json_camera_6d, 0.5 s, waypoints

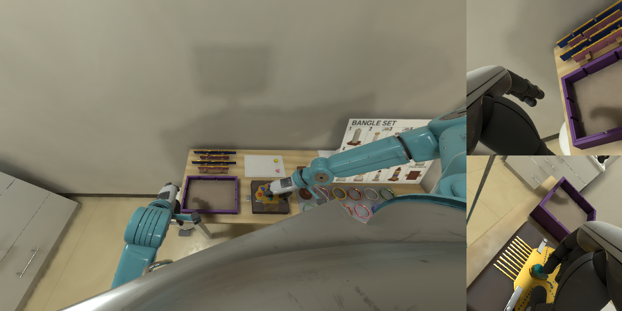R 174 170 645, 0 57 82, -100 -2 2, 10, tips 17 29 106, 18 64 108, 6 44 72. L -188 169 531, 0 57 82, 33 77 -54, 96, tips 15 12 123, 21 -106 124, 4 -106 125. Base. Camera 1482, 0 -57 -82
{"right": {"position": [0.174, 0.170, 0.645], "rotation": [-0.027, 0.819, -0.573, -1.000, -0.022, 0.015], "gripper": 0.010, "thumb": [0.017, 0.029, 0.106], "index": [0.018, 0.064, 0.108], "middle": [0.006, 0.044, 0.072]}, "left": {"position": [-0.188, 0.169, 0.531], "rotation": [0.942, -0.274, 0.192, 0.335, 0.772, -0.541], "gripper": 0.096, "thumb": [0.015, 0.012, 0.123], "index": [0.021, -0.106, 0.124], "middle": [0.004, -0.106, 0.125]}, "base": [0.000, 0.000, 0.000]}

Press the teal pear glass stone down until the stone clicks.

{"right": {"position": [0.173, 0.175, 0.651], "rotation": [-0.027, 0.818, -0.574, -1.000, -0.022, 0.016], "gripper": 0.010, "thumb": [0.018, 0.029, 0.106], "index": [0.017, 0.064, 0.108], "middle": [0.007, 0.044, 0.074]}, "left": {"position": [-0.188, 0.169, 0.531], "rotation": [0.942, -0.275, 0.192, 0.335, 0.772, -0.541], "gripper": 0.096, "thumb": [0.015, 0.012, 0.123], "index": [0.021, -0.106, 0.124], "middle": [0.004, -0.106, 0.125]}, "base": [0.000, 0.000, 0.000]}
